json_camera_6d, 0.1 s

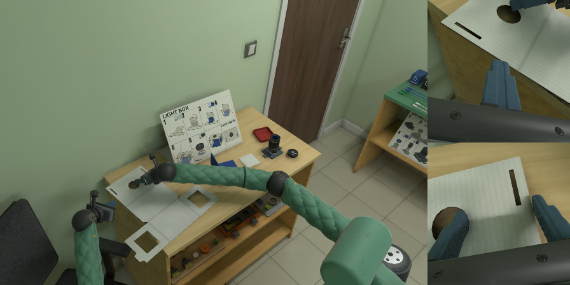R -328 160 1708, -59 16 79, 66 -47 59, 78. L -432 264 1543, 25 -15 96, 95 24 -21, 0. Base. Camera 1285, 5 -76 -65
{"right": {"position": [-0.328, 0.160, 1.708], "rotation": [-0.460, -0.871, -0.175, 0.660, -0.467, 0.588], "gripper": 0.078}, "left": {"position": [-0.432, 0.264, 1.543], "rotation": [0.202, -0.958, -0.204, 0.946, 0.245, -0.214], "gripper": 0.000}, "base": [0.000, 0.000, 0.000]}

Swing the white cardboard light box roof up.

{"right": {"position": [-0.322, 0.139, 1.685], "rotation": [-0.409, -0.881, -0.239, 0.661, -0.466, 0.588], "gripper": 0.072}, "left": {"position": [-0.432, 0.263, 1.541], "rotation": [0.203, -0.958, -0.204, 0.946, 0.245, -0.213], "gripper": 0.000}, "base": [0.000, 0.000, 0.000]}
